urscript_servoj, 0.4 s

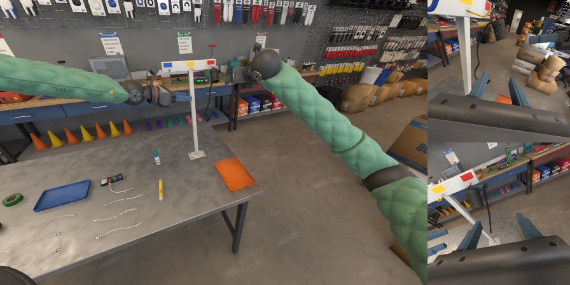R joints 73 21 -52 110 -142 76 46, 842 92 485, 78 47 -42, 48 -87 -9, 75. L joints -30 118 24 122 -73 -5 -1, 771 295 427, 72 -64 -26, -67 -75 0, 45. Torso joints 699. Camera 149 25 656, 80 19 -57, 23 -97 0
servoj([1.2673, 0.3688, -0.9010, 1.9176, -2.4835, 1.3290, 0.7996]) # right
rq_move(82) # right
servoj([-0.5155, 2.0564, 0.4165, 2.1258, -1.2660, -0.0858, -0.0215]) # left
rq_move(150) # left
set_torso([0.699])

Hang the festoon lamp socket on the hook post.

halt
